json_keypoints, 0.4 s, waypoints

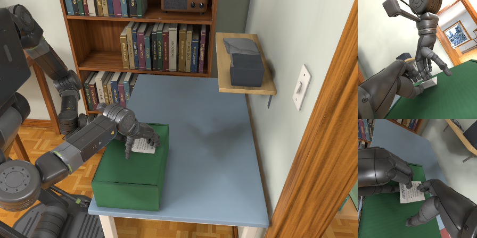R 470 -13 915, -10 -4 -99, 58 81 -9, 90, tips 15 -5 124, 21 99 125, 4 100 126, -13 100 122, -28 99 105. L 428 32 927, 77 -3 -64, -63 -14 -76, 16, tips 15 -31 125, 21 -63 125, 4 -62 125, -13 -63 121, -27 -65 109. Base. Camera 653 -725 1623, -5 78 -62, 100 8 1
{"right": {"points": [482.9, -8.7, 1034.5, 438.8, -57.9, 920.3, 502.2, 31.2, 910.2], "thumb": [14.9, -5.3, 124.3], "index": [21.0, 99.4, 125.2], "middle": [4.1, 99.6, 125.5], "ring": [-12.7, 99.6, 121.7], "little": [-28.4, 99.0, 105.2]}, "left": {"points": [335.8, 34.9, 1003.3, 416.7, 29.3, 913.0, 439.6, 34.5, 940.5], "thumb": [14.9, -31.1, 124.9], "index": [21.0, -62.5, 125.0], "middle": [4.4, -62.1, 125.0], "ring": [-12.6, -62.6, 121.3], "little": [-27.4, -64.6, 108.8]}, "base": [0.0, 0.0, 0.000]}

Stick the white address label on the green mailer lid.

{"right": {"points": [483.3, -8.9, 1032.8, 439.4, -58.2, 918.5, 502.8, 31.0, 908.5], "thumb": [14.9, -5.4, 124.3], "index": [21.0, 99.5, 125.2], "middle": [4.2, 99.6, 125.5], "ring": [-12.7, 99.5, 121.6], "little": [-28.3, 99.3, 105.3]}, "left": {"points": [335.7, 34.7, 1003.5, 416.6, 29.0, 913.2, 439.5, 34.2, 940.7], "thumb": [14.9, -31.1, 123.9], "index": [21.0, -62.6, 125.0], "ring": [-12.6, -62.7, 121.3], "little": [-27.3, -64.6, 108.8]}}
